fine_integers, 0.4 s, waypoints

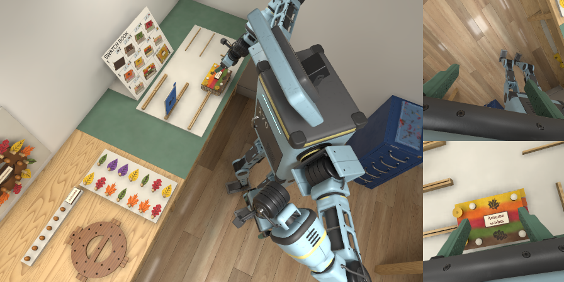R 98 -546 937, 36 -34 -87, -67 -74 1, 80. L 282 320 1229, 0 0 -100, 0 -100 0, 110. Base. Camera 519 445 2120, -18 -42 -89, -96 29 6
9812,-54643,93702,26671,-10270,7058,7979,28221,31974,122925,31396,0,-54,11000,0,0,0

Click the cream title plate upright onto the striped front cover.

9938,-54703,95002,26681,-10259,7076,7979,28254,31958,122886,31391,-1,-70,11000,3,2,1
